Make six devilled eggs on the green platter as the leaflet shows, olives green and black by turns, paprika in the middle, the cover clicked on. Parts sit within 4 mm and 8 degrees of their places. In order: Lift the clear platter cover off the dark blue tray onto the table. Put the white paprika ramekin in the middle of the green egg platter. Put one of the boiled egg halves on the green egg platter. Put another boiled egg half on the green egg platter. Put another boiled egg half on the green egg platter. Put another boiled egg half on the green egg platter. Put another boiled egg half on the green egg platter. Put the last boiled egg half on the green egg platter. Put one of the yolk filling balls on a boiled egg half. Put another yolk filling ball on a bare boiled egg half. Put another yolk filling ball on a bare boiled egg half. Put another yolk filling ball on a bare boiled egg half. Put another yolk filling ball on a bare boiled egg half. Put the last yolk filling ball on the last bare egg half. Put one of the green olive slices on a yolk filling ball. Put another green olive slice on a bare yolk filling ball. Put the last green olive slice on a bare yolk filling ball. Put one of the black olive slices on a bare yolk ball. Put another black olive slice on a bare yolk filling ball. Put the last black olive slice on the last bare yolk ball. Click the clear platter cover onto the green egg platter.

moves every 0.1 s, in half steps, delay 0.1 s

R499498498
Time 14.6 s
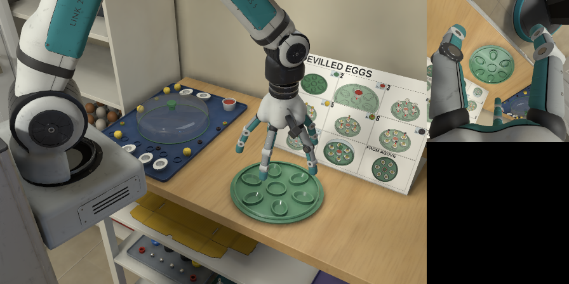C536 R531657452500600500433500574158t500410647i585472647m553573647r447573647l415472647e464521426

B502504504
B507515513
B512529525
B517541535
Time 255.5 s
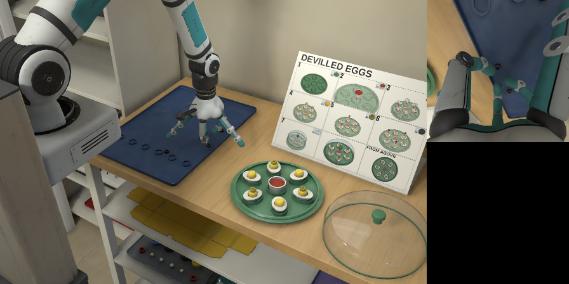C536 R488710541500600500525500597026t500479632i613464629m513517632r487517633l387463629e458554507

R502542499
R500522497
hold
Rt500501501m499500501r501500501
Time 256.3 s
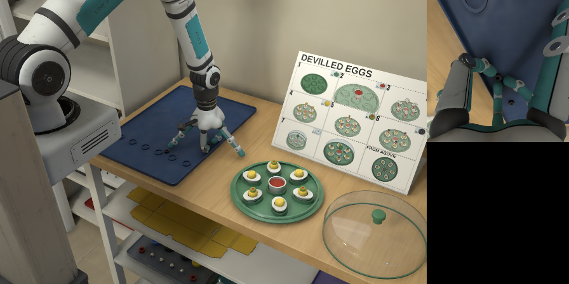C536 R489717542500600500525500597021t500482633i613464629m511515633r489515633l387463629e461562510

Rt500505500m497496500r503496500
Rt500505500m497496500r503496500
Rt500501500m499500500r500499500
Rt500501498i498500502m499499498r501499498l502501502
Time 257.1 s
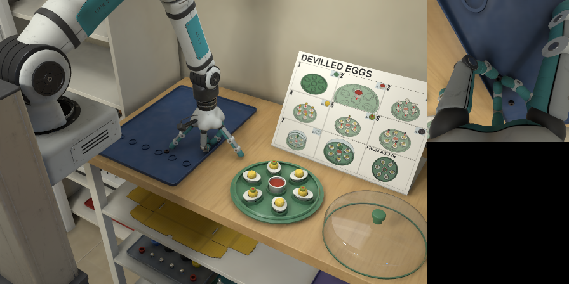C536 R489717542500600500525500597012t500487632i610464632m509512632r492512632l390464632e461562510

R497498497i499500501l502501502
R497486497l501501501
R502468493
R515450477500504500500l500500499
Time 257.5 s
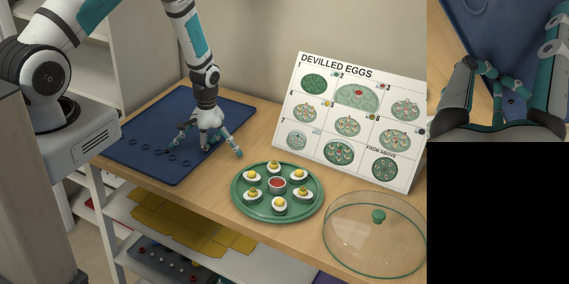C536 R489715541500600500525500597012t500487632i608465633m508512632r492512632l393465635e460561509

R527444457500506500500l501500500
R542454437500510500500
R552468424500514500500
R555480419500516500500
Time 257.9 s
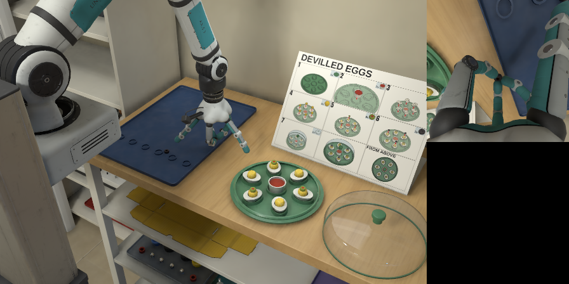C536 R496705531500600500531500595012t500487632i608465633m508512632r492512633l395466635e461552501

R556486417500516500500
R555492416500516500500
R555496416499514498500
R554498417499514498500
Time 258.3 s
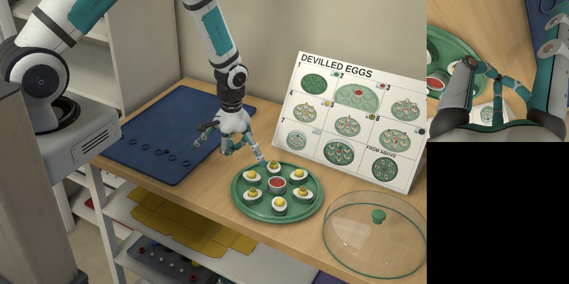C536 R508703513500600501542499591012t500487632i608465633m508512632r492512633l395466635e468549490

R552502421499514498500
R540506436
R528510456498504501500
R513506479
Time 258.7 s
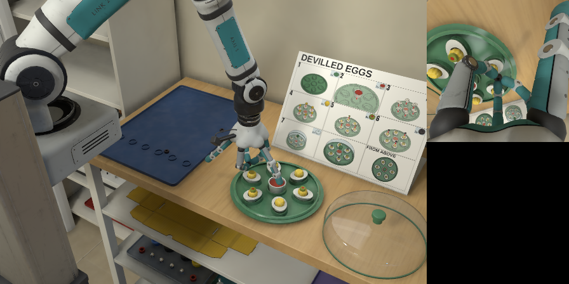C536 R518704498500600500549500587012t500487632i608464633m508512632r492512633l395466635e474550480

R502502493
hold
hold
hold
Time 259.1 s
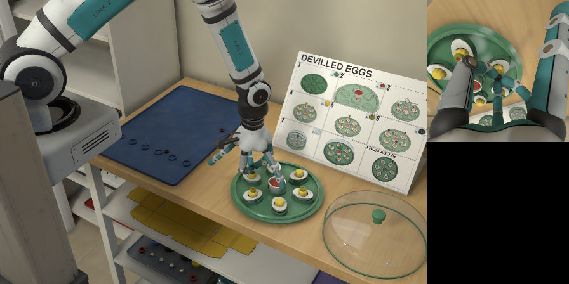C536 R519705496499600500550500587012t500487632i608465633m508512632r492512633l395466635e476551478

Rm500498499
R498498501
hold
R497498500
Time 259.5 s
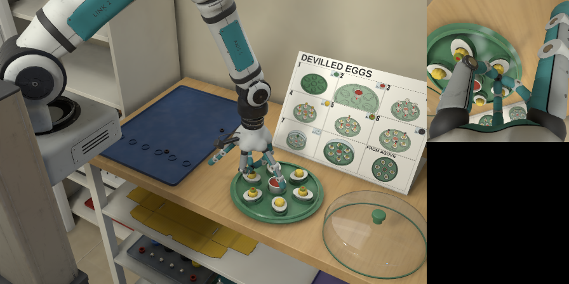C536 R519705496500600500550500587012t500487632i608465633m509512632r492512632l395466635e476551478

hold
hold
R499512498
R499524498m500499500
R499518498t500501500
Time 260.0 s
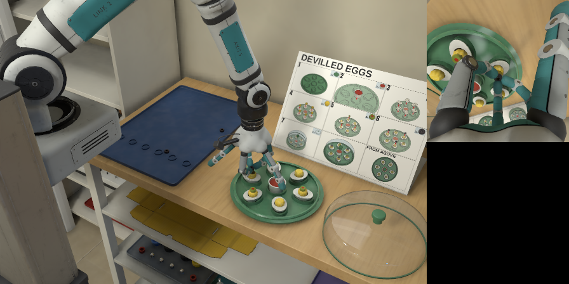C536 R519706496500600500550500587012t500487632i608465633m509511632r492512632l395466635e476552479

Rt500499500m500501500r500501500
Rr499501500
Rt500499500m501501500
Rt500498500m501501500r499501500
Rt500497500m502503500r498503500
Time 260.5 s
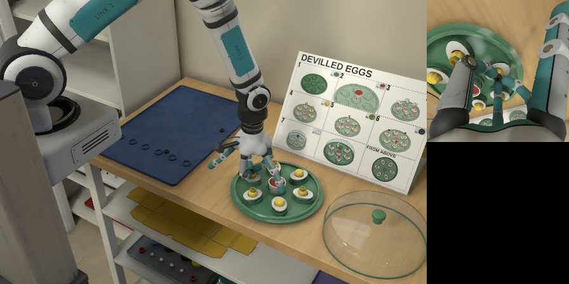C536 R519708496500600500550500587014t500485633i608465633m509512633r491512632l395466635e477554479

Rt500494500i501500499m503505500r497505500l498499498
Ri503499497m502504500r497504500l495498496
hold
Rl496499497
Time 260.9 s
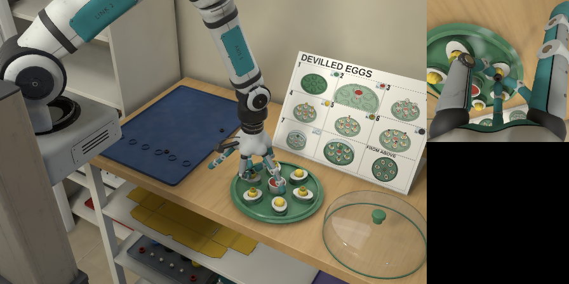C536 R519708496500600500550500587022t500481633i608465633m512515632r489515632l394465634e477554479

Ri504499496l497499497
hold
hold
R496478508l499500499
R491458523l499500500
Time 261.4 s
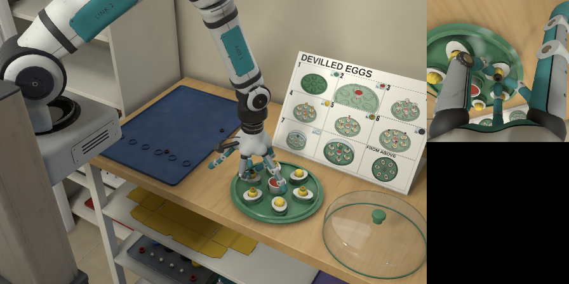C536 R519708496499600500550500587026t500479633i608465633m512517633r488517632l388463629e477554479

R480460555
R470474587
R467486605
R467492608
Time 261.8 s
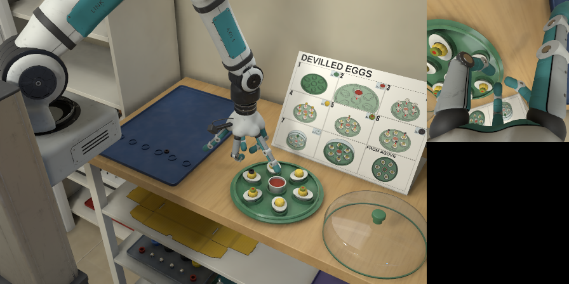C536 R514701511500600500550501587026t500479633i608465633m512517633r488517632l387463629e471549485

R466496603
R467498605
R467500605
R467502605
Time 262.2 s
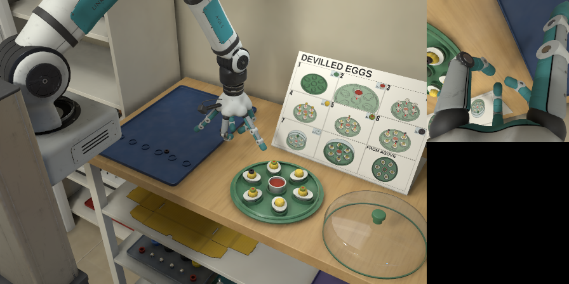C536 R508700535500600499550501587026t500479633i608465633m512517633r488517632l387463629e465552497

R466506603
R468512599
R475520577
R484526550
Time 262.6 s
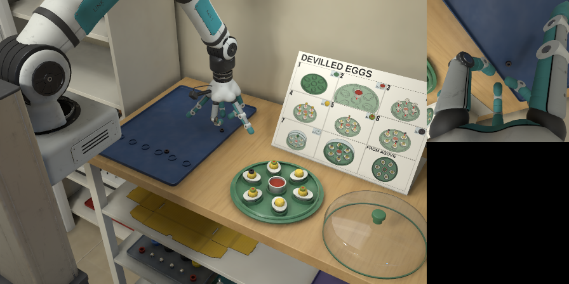C536 R501703557500600499550501587026t500479633i608465633m512517633r488517632l387463629e460559508

R494516521
R498504504
R500498497
R499498496502500499500
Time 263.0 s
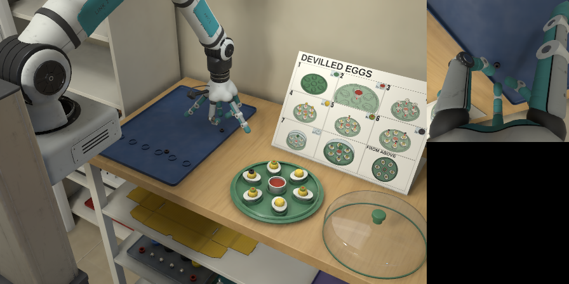C536 R499706562500600499550501587026t500479633i608465633m512517633r488517632l387463629e459564512

R500498497
hold
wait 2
R502498496
hold
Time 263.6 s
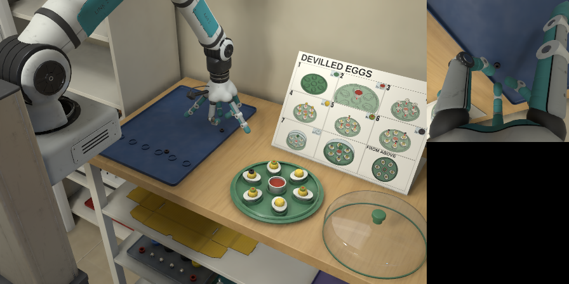C536 R499706562500600500550500587026t500479633i608465633m512517633r488517632l387463629e459563512

hold
hold
R502524499
R502550499
R500556497
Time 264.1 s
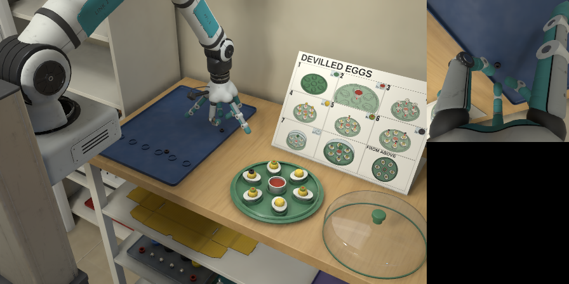C536 R500708562500600500550500587026t500479633i608465633m512517633r488517632l387463629e459565513

R500542497
R499522496
hold
Ri501500500
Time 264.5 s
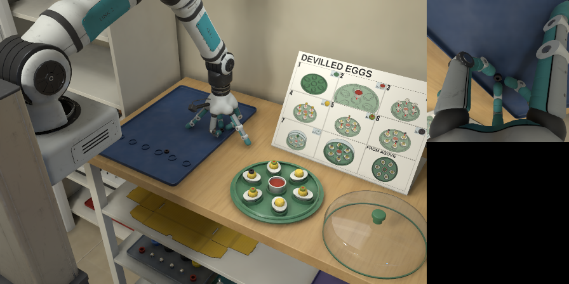C536 R500717562500600500550500587025t500479632i609465633m512517632r488517632l387463629e461572515

Rt500501500i505498496m499499500r501499500
Rt500505500m497496500r503496500
hold
Rm497496500r503496500
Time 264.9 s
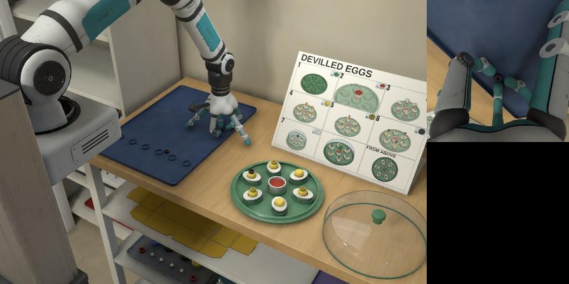C536 R500717562500600500550500587025t500480632i611464631m512517632r488517632l387463629e461572515

Rt500504500i501500499m497496500r503496500
Rt500504500m497496500r503496500
Rt500504500m497496500r503496500
Rt500500499m500499499r500500499
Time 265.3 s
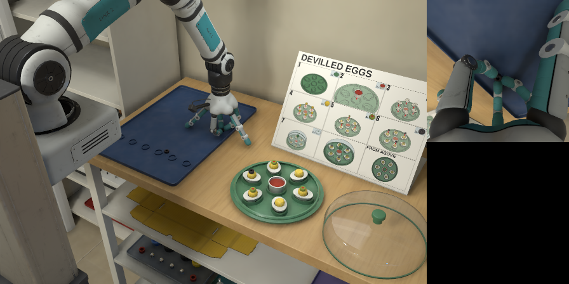C536 R500717562500600500550500587013t500485632i611464630m509512632r491512632l387463629e461572515

Rt500500499i500500499r500500499l502501501
Ri499500501l503501502
Rl503501502
Rl504501503
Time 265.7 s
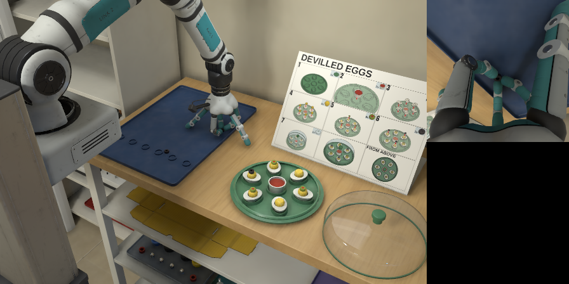C536 R500717562500600500550500587012t500486632i609464632m508511632r492511632l390464631e461572515

hold
R499498498i499500501l502501502
R500482497
R502462493l502500502
R521444475m499500500
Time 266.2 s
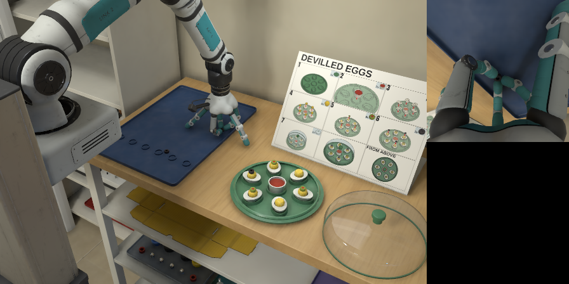C536 R500716562500600500550500587012t500486632i609464632m509511632r492512632l393465634e461571515

R537438451
R553446433
R563462420
R568476416
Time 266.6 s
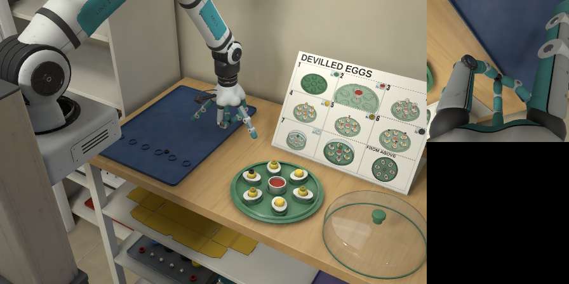C536 R507704553500600500550500587013t500486632i609464633m508512632r492512632l395465635e463561507

R568484413
R568488413
R568490413
R569494414
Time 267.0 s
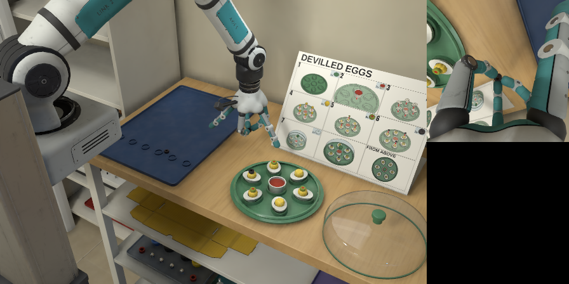C536 R522700534500600500550500587013t500486632i609464633m508512632r492512632l395465636e470558496

R569496414
R567498414
R567500414
R567504414
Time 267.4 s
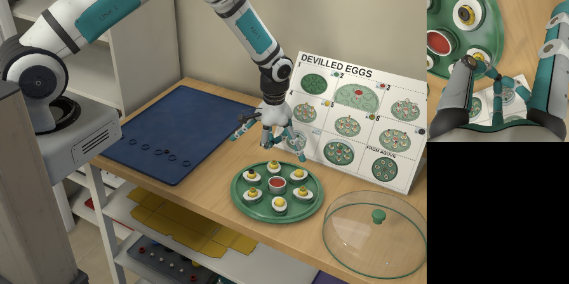C536 R537700515500600500550500587013t500486632i609464633m508512632r492512632l395465636e478559485

R562510418
R549518437
R533524458
R515516480
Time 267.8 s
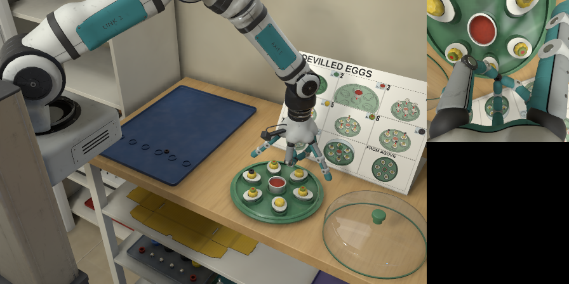C536 R550702498500600500550500587013t500486632i609464633m508512632r492512632l395465636e485565476

hold
hold
hold
R497498500
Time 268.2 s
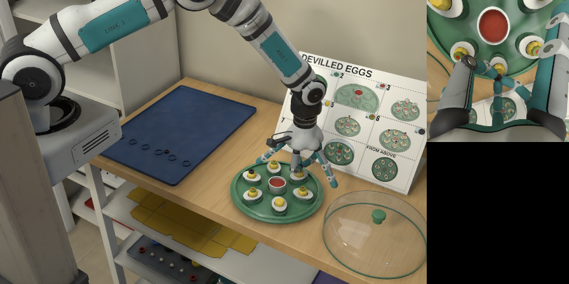C536 R553705496500600500550500587013t500486632i609464633m508512632r492512632l395465636e486567475

hold
R496498501m500499500
hold
hold
Rm500499499
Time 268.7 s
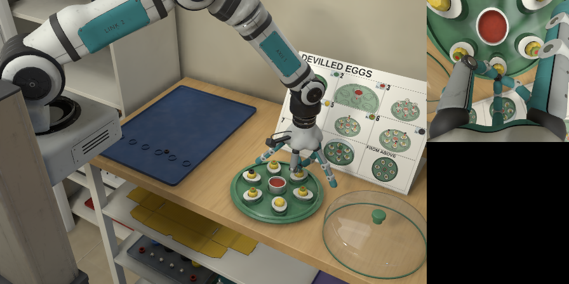C536 R552705496500600500550500587013t500486632i609464633m509512633r492512632l395465636e486567475

hold
hold
R497512500
R497522500
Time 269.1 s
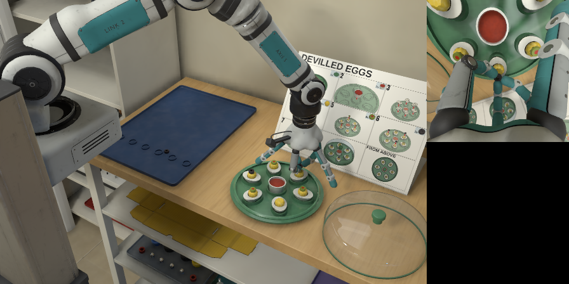C536 R552705496500600500550500587012t500486632i609464633m509511632r492512632l395465636e486567475

R497518500
Rt500499500m500501500
Rm501501500r499501500
Rt500498500
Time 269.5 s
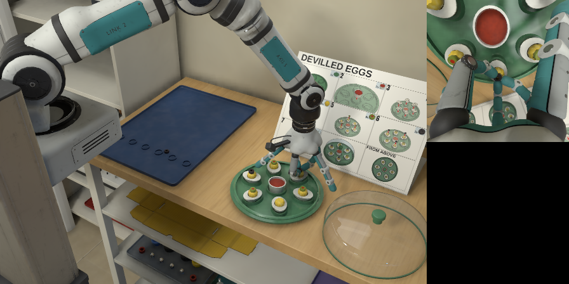C536 R552708496500600500550500587013t500485632i609464633m509512632r492512632l395465636e487570475

Rm501501500r499502500
Rt500497500m502503500r498503500
Rt500495500i502500499m503504500r497504500l497499498
Ri503499498l495499496
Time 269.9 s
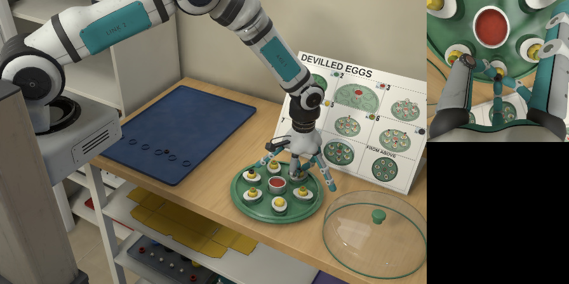C536 R552708496500600500550500587018t500483632i609464633m510514632r490514632l395465635e487570475

Ri503499497l494499495
Ri503499497
Rl496499496
Rm500501500
hold
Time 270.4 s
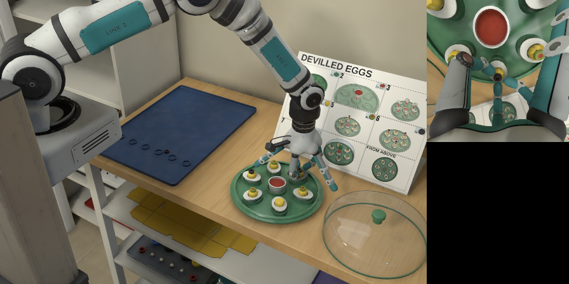C536 R552708496500600500550500587025t500479632i612463630m512517632r488516632l391465632e487570475

hold
R490478500
R478458505500502500500
R451458519500514500500
R426474530500526500500
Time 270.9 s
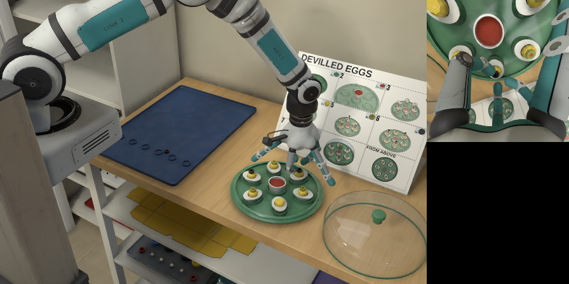C536 R549703497500600500552500586025t500479632i612463630m512517632r488516632l391465633e485565475

R425486528500532500500r500501500
R435492522500534500500
R444494520501536502500
R448496519501536502500
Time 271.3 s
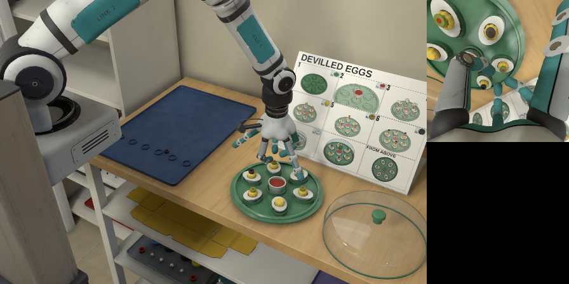C536 R534700503501600500571500571026t500479632i612463629m512517632r488517632l391465633e479556479

R448498519500536500500
R450498518500536500500
R448498519501536502500
R448498519501536502500
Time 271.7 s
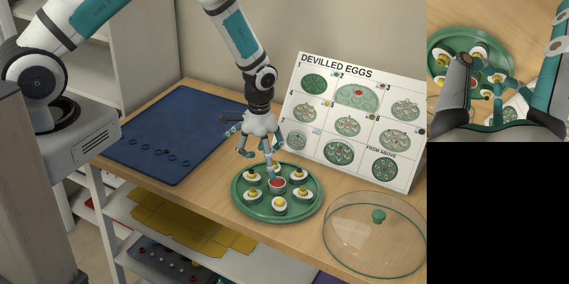C536 R523700508500600500588500548026t500479632i612463629m512517632r488517632l391465633e474552483

R450498518500536500500
R450498518500536500500
R448498519500538500500
R450498518500538500500
